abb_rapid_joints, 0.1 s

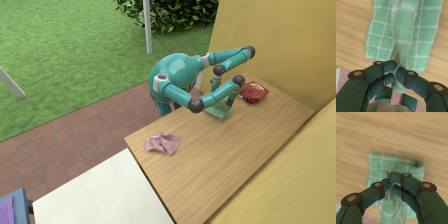R joints 124 29 -59 83 -85 97 -22, 485 101 935, -1 18 -98, 24 -95 -18, 0, tips 0 -9 145, 12 3 147, -12 4 146. L joints 144 58 -82 127 -62 92 22, 345 89 935, 1 17 -99, 24 -96 -16, 0, tips 0 14 144, 12 -1 145, -12 -1 145. Torso joints 336. Base. Camera 789 -766 1763, -49 43 -76, 64 77 2
T_ROB_R: MoveAbsJ [123.9,29.4,-59.3,83.1,-84.6,96.9,-21.5], vmax, fine, tool0;
T_ROB_R: g_MoveTo 0.0;
T_ROB_R: Set_thumb [0.0,-8.7,145.4];
T_ROB_R: Set_index [11.5,3.3,146.6];
T_ROB_R: Set_middle [-11.5,3.6,146.2];
T_ROB_L: MoveAbsJ [143.7,57.9,-82.1,127.2,-62.0,91.7,21.9], vmax, fine, tool0;
T_ROB_L: g_MoveTo 0.0;
T_ROB_L: Set_thumb [0.0,14.4,144.0];
T_ROB_L: Set_index [11.5,-1.1,145.2];
T_ROB_L: Set_middle [-11.5,-0.9,145.1];
Set_torso [336.2];
Set_base [0.0,0.0,0.0];

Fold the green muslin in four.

T_ROB_R: MoveAbsJ [123.2,32.1,-58.3,85.7,-83.6,97.5,-21.5], vmax, fine, tool0;
T_ROB_R: g_MoveTo 0.4;
T_ROB_R: Set_thumb [0.0,11.1,135.0];
T_ROB_R: Set_index [11.5,-12.5,138.6];
T_ROB_R: Set_middle [-11.5,-9.9,139.4];
T_ROB_L: MoveAbsJ [144.5,54.6,-81.8,124.7,-61.4,92.1,22.9], vmax, fine, tool0;
T_ROB_L: Set_thumb [0.0,-1.6,136.5];
T_ROB_L: Set_index [11.5,11.4,138.7];
T_ROB_L: Set_middle [-11.5,10.1,139.4];
